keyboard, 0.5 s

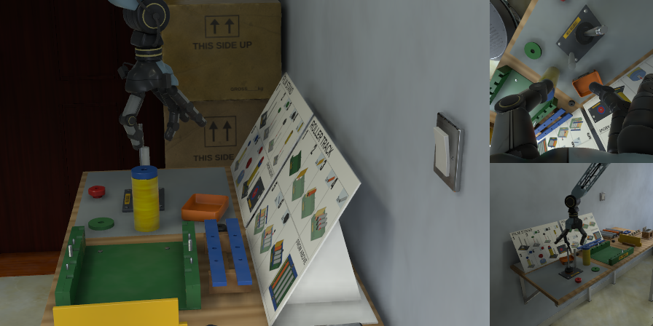R -213 533 1789, 1 100 -1, 70 0 72, 67, tips 0 -46 175, 30 125 157, 0 44 178, -30 124 158. Camera 723, 0 32 95, 100 1 0

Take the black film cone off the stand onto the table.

> a49 f9 w75 k6 q10 l8
